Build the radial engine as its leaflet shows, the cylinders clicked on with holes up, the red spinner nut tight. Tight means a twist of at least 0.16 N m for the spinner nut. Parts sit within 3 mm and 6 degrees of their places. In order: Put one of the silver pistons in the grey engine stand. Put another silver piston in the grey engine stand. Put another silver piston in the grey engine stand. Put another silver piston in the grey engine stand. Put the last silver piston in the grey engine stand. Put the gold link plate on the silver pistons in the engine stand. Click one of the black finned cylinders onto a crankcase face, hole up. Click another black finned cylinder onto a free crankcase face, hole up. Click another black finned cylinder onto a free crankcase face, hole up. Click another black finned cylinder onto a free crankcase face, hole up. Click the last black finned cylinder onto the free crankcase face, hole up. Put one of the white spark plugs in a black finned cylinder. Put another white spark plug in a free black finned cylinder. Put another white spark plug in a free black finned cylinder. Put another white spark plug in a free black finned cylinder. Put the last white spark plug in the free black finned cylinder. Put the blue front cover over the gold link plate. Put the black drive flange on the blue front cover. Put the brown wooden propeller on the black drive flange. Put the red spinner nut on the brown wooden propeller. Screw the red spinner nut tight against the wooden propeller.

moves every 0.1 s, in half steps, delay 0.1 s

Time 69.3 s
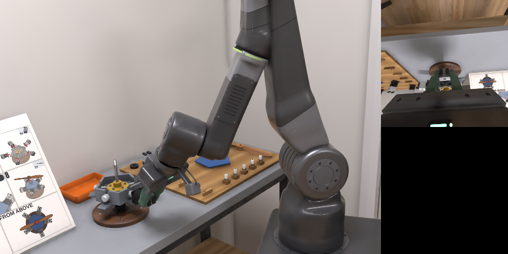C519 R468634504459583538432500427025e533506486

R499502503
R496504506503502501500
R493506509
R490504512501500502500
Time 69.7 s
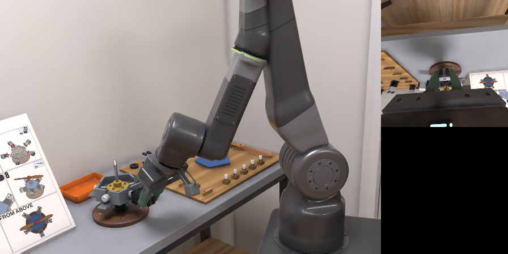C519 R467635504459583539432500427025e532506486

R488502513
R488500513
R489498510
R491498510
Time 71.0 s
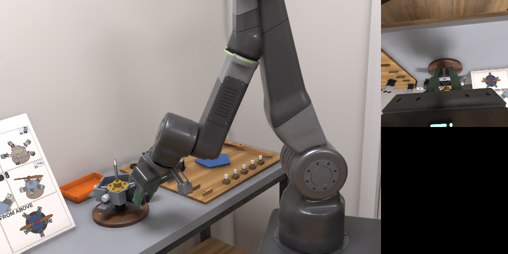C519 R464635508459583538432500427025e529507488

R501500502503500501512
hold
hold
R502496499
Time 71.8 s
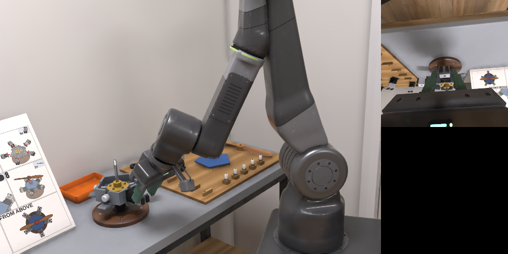C519 R466631506458582539431500427037e535505487

R534462517487512488500
R533464522484516486500
R534478552475524477500
R533494584466532470500
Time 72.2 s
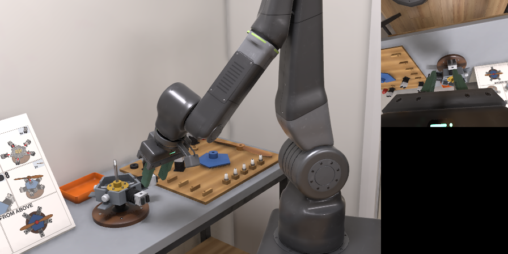C519 R472623509468588534425499434040e551503489

R529504602457538469500
R524510608453540470500
R522514613450540473500
R521516616448540479500
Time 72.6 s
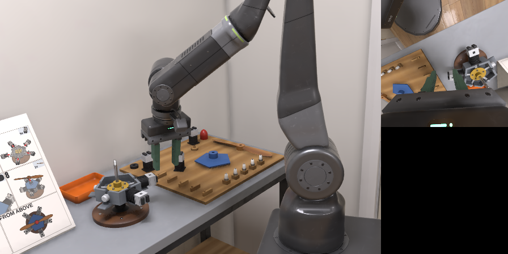C519 R478622525491599514412499452040e545503494

R519516618446542481500
R518514619445542484500
R515512618445540488500
R514510614445540494500
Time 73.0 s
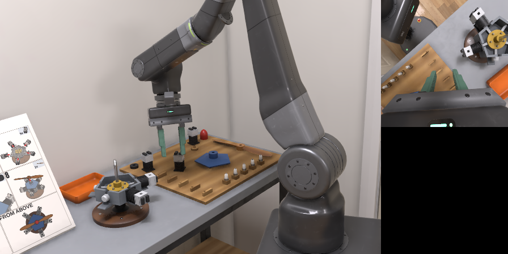C519 R482626553504595469401499484040e526511516

R511512607446538498500
R509514601448536504500
R505516579457530505500
R504518552470522505500
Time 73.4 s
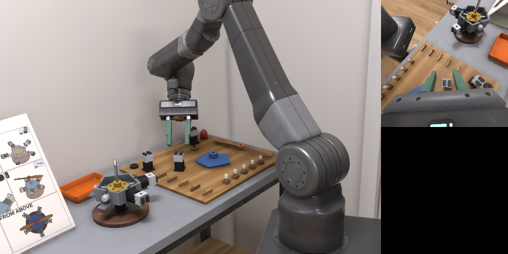C519 R484628576492575435401499512040e520527547

R500514523484512502500
hold
hold
hold
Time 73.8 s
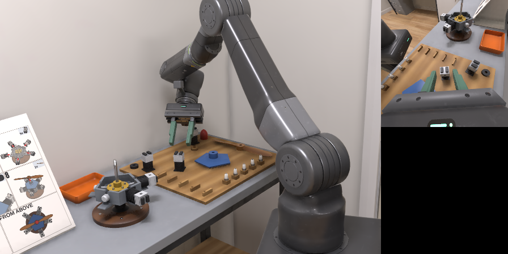C519 R485631584483564425403500522040e520536558

R501502497
R500518489500502500500
R497536480
R497538474
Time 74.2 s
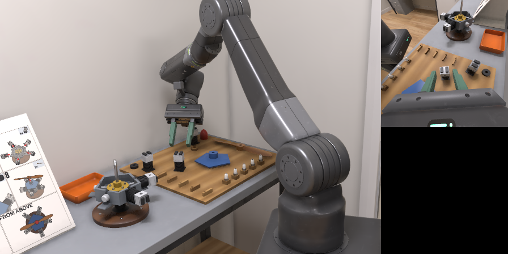C519 R485633583483564425403500523040e520536558

R496530472501500502460
R498516482
R499504492
hold
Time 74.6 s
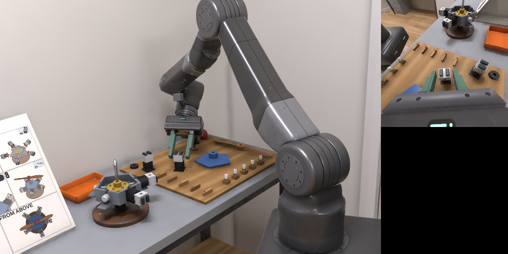C519 R484640578482564425403500523040e518537558

R501498497
hold
R501496497502500499500
R501482497509506497500
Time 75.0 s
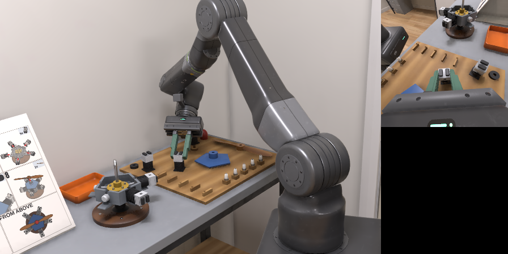C519 R483640578482564425403500523025e518537558

R501470496521514493500
R501478496547532483500
R502494495568548471500
R507504495575552460500
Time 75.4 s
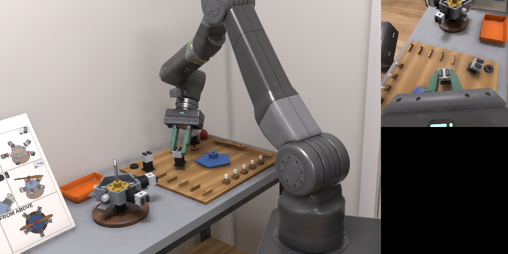C519 R483636578478582447408501540025e522528549

R511510496573552454500
R511512496565550451500
R514512493557548447500
R514512493552546443500
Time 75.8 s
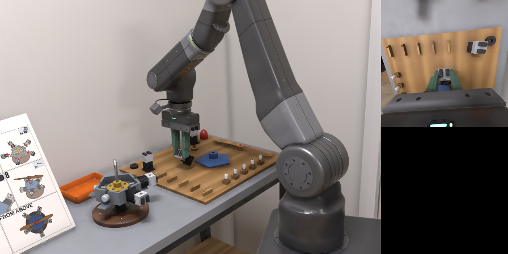C519 R486638577500600498430502572025e523515525

R517514489547548436500
R520516484543550431500
R516518486532540442500
R511520490519528459500
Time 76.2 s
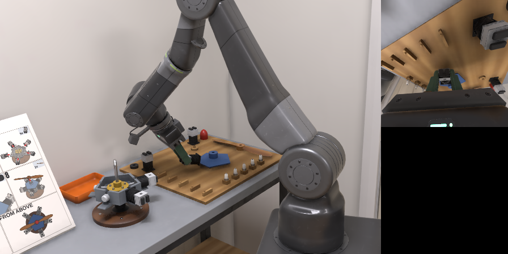C519 R489641575548585520460501592025e508521521

R509512495510516480500
R505504496
hold
hold
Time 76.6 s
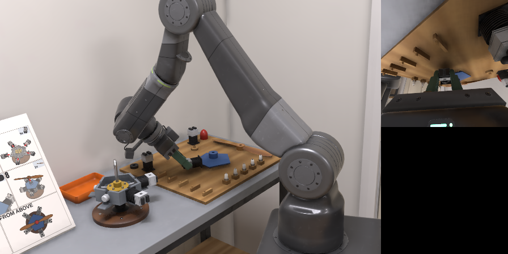C519 R490644574561577520469500595025e498528523

R502510499
R502520499500500500515
R502516499
hold
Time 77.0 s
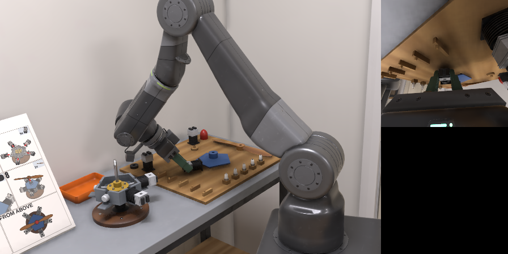C519 R491646574561577520469500595025e497529524

R501500497
hold
hold
R499496498
R490482495499500503500
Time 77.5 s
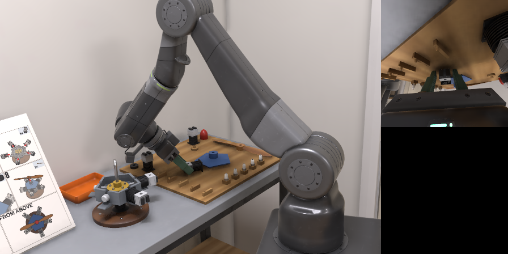C519 R490647574561577520469500595040e496530524

R482470492495500510500
R487466494486500539500
R497468499476500570500
R511472502472500587500
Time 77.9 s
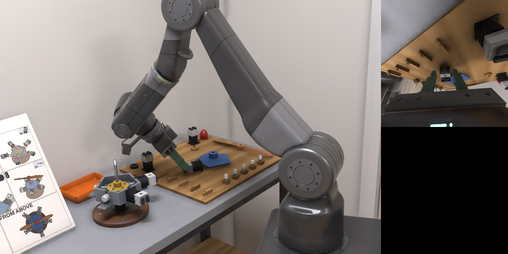C519 R487642573551584516469500595040e503524522

R516480503472500587500
R513484506478500570500
R508488505485500548500
R504494501492500526500
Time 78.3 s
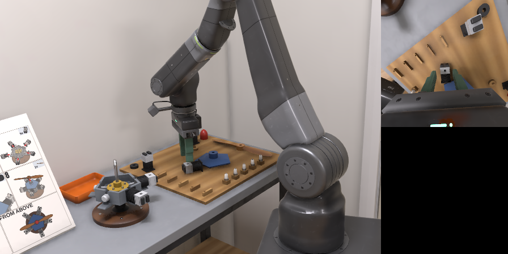C519 R490638574495600498469500595040e527512521

hold
hold
hold
R499520498
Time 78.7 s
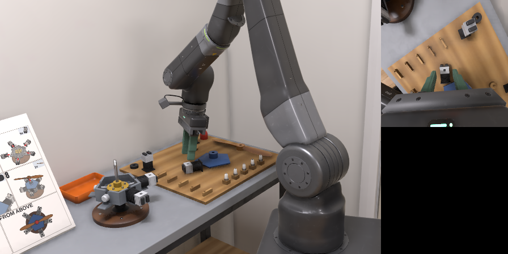C519 R491637574483598495469499595040e531511521

R497542497
R494548496
R494540496500500500460
R497524497
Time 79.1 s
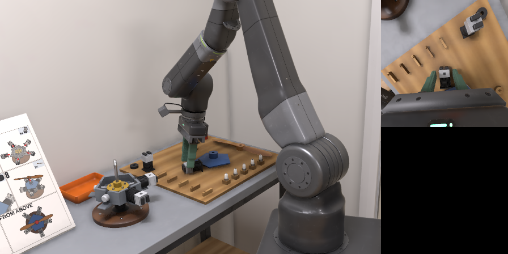C519 R490644574483598495469500595040e527513525

hold
hold
hold
hold
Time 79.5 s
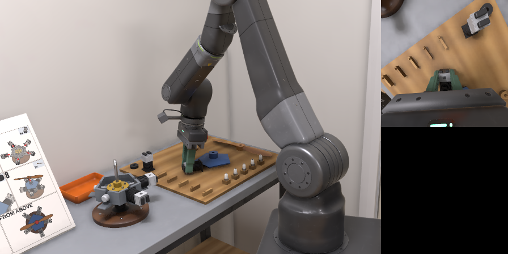C519 R489647573483598495469500595025e525515527

R502494499
R499478498
R494458494
R479444484500504500500
R463438475500508500500
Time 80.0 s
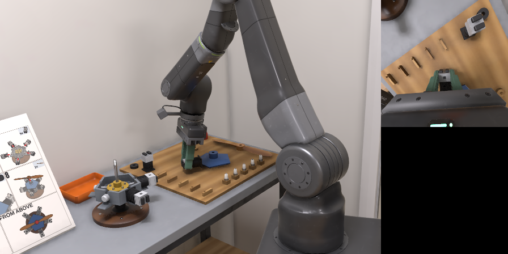C519 R489643573483598495469499595025e527513524

R444444463500510500500
R428454454500512500500
R414466446500514500500
R407474442500514500500
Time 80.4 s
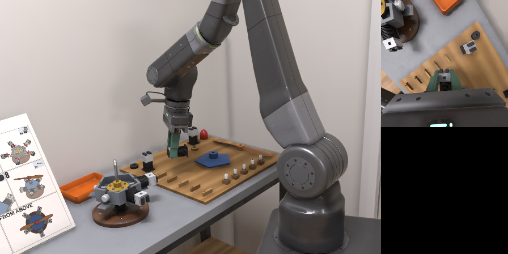C519 R477631566484599497476499597025e529510515

R404482439498516501500
R401484438499516503500
R398484437499516503500
R398486435498516501500
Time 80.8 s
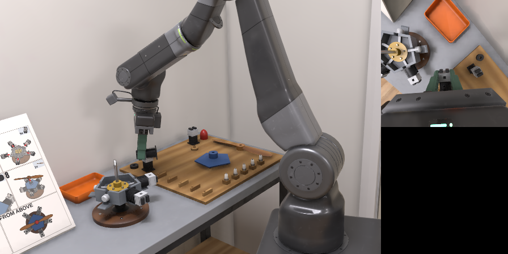C519 R456627554483599498487500599025e522511509

R398488437498518501500
R401488438501518502500
R407494438501516502500
R416504439499514503500
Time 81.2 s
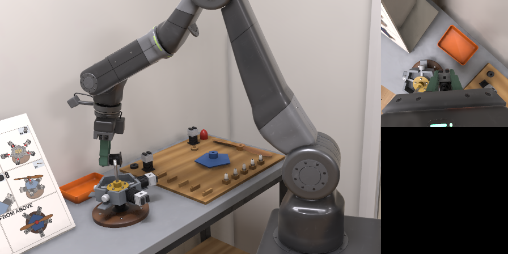C519 R434624540483599500500500600025e512514504

R433522444499514503500
R454536449500512500500
R481542466500508500500
R503540484
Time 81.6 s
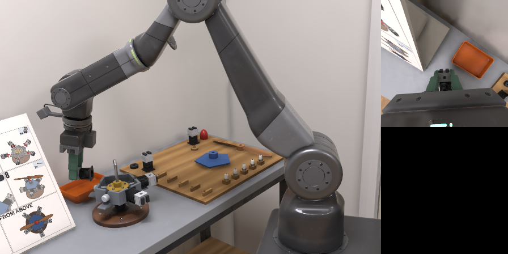C519 R419629528483599502511500599025e501520499

R511526496
hold
hold
hold
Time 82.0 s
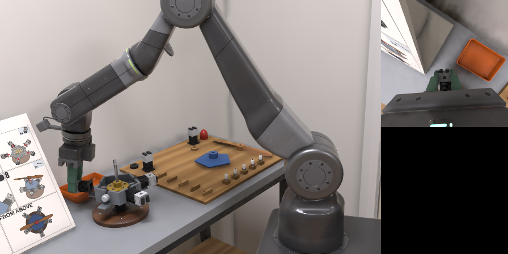C519 R420635526483599502512500599025e499521499

R502498499
hold
R504498499
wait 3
R504502501
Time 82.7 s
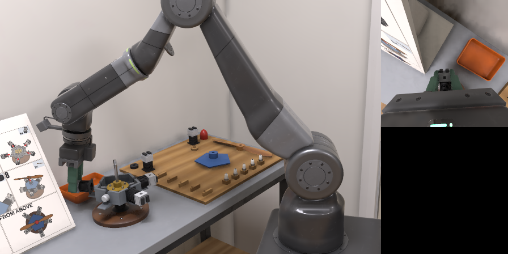C519 R420635526483599502512500599025e499521499

R509506501
R515506499
R518502498
R518498498
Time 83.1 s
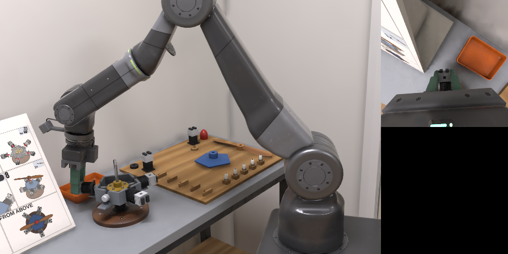C519 R422636526483599502512500599025e500521499

R516498498
R516500498
R515498499
R510498498
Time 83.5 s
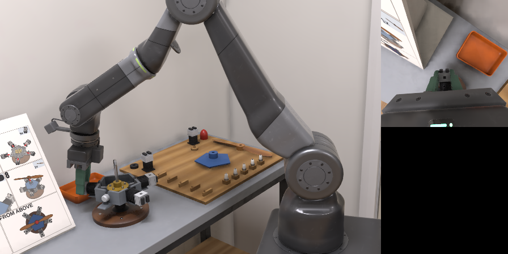C519 R425636525483598502512500599025e502520499

hold
hold
R502498499
R498498501
hold
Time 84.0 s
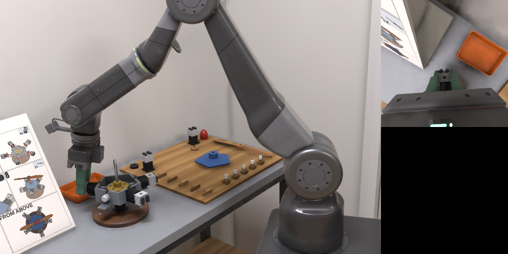C519 R425636525483598502512500599025e502519498

hold
R498498501500500500514
R498498501500500500512
hold
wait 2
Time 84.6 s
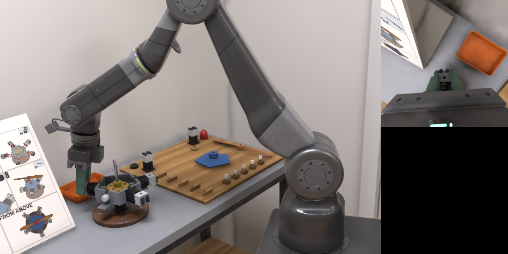C519 R425636525483599502512500599025e502520499

hold
R502494499
R506472500
R513448502500502500503
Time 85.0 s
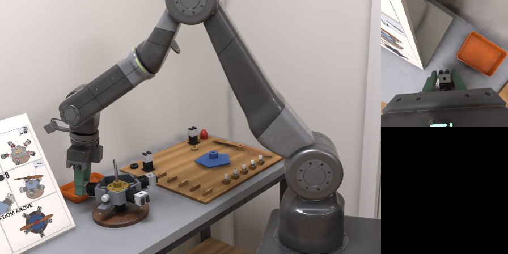C519 R424636526483599502512500599037e502520499

R528426518500504500500
R541420538499508498500
R555436565499514496500
R564462588499518496500
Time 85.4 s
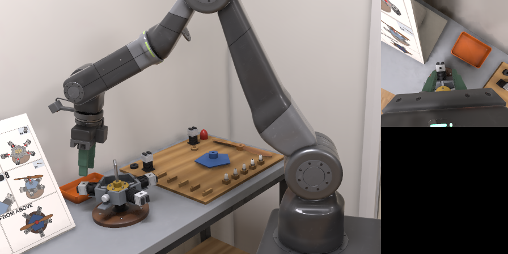C519 R429622529483599503515500599037e512514499

R566486600501520496500
R567500603500522494500
R567506603500522494500
R568510605499522496500
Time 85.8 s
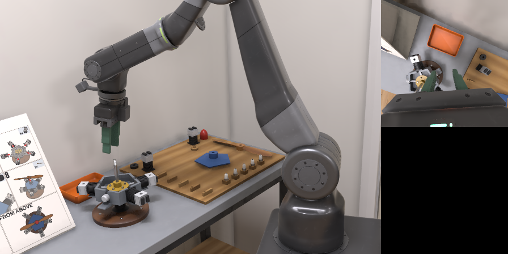C519 R443617549487599504529500596040e518512506

R568512605499522496500
R566512606500522494500
R565510604500522494500
R565510604498522494500
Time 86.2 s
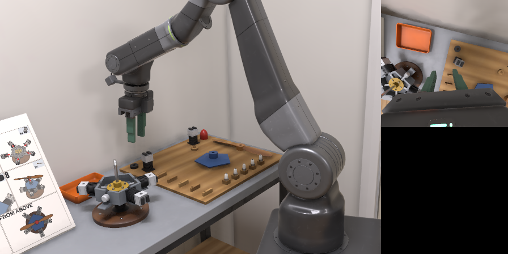C519 R457620572491600504544501590040e520513515

R567510603499522496500
R565510604499522496500
R566510601498522494500
R565510602498522494500
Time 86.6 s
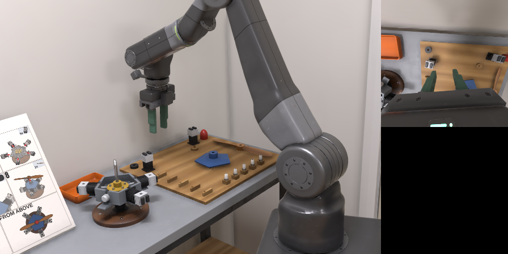C519 R471622595495600503559501581040e520517527

R564510600499522496500
R563512596499522496500
R561516591499520496500
R553518583499518496500
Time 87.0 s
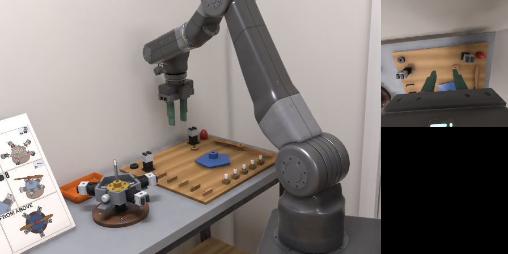C519 R485625616498600501571500570040e521523542

R542520563499514498500
R528520541500510500500
R515512518
hold
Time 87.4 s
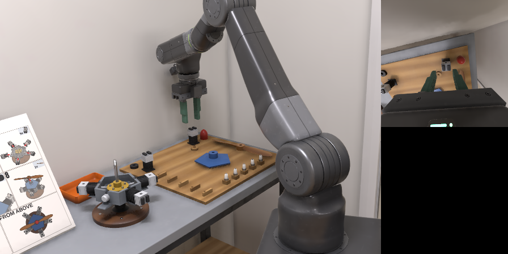C519 R494630631500600500578500562040e523530552

hold
hold
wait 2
R499498496
hold
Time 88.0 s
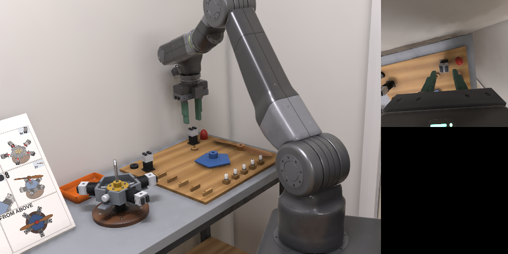C519 R494630632500600500578500562040e523530553

hold
hold
R501520497
R501540497
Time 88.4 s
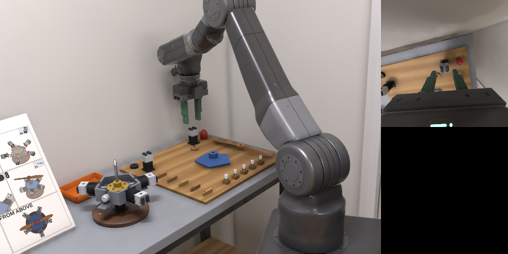C519 R494630631500600500578500562040e522530553

R501548497
R499538498500500500460
R501522497
hold
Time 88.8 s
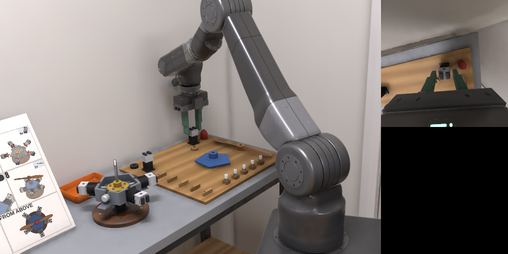C519 R494640631500600500578500562039e521534556

hold
R501496496
R500480489500496500500
R502466476500490500500
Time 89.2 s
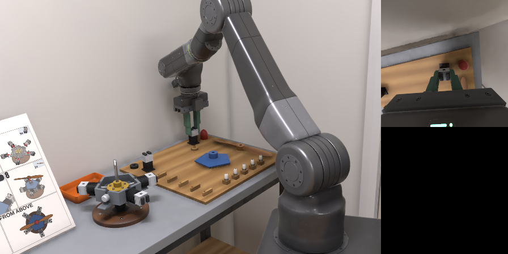C519 R494640631500600500578500562025e521534556

R503462450500478500500
R505470426500464500500
R505480407500456500500
R506488394500450500500
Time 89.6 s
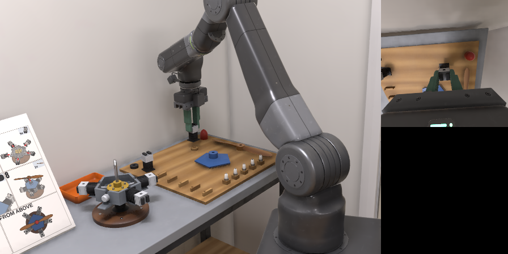C519 R495633619500600500564500577025e523526548

R507494385500446500500
R508498380500444500500
R508502380500444500500
R506504383499446498500
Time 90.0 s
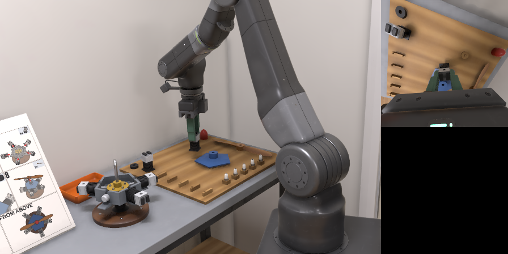C519 R496633595500600501529500596025e527516532

R505508392497450499500
R506510404498454501500
R505516426498464501500
R503518450500478500500
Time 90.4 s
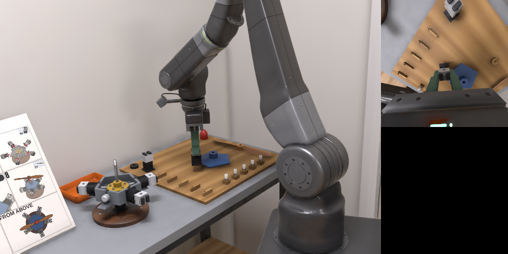C519 R497635573500600500493500600025e531510519

R502512476500490500500
hold
hold
hold
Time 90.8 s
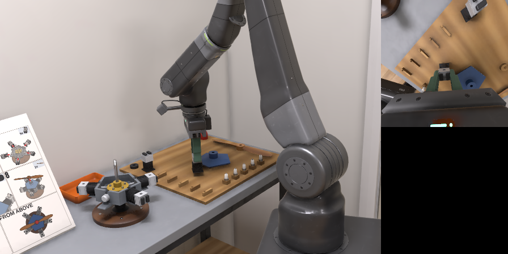C519 R497637569500600500486500599025e531510517

hold
hold
hold
R500500500
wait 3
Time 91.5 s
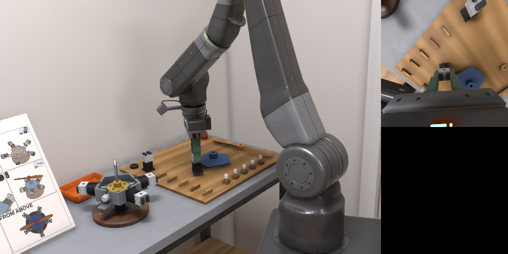C519 R497637569500600500486500599025e530510517

R501506497
R501512497
R501514497500498500500
R499512498502498499515
R499508498
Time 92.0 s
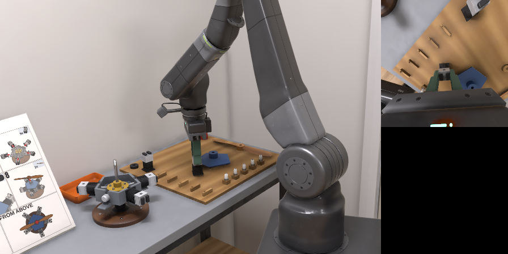C519 R497639569500600500486500599025e529510518

hold
hold
hold
hold
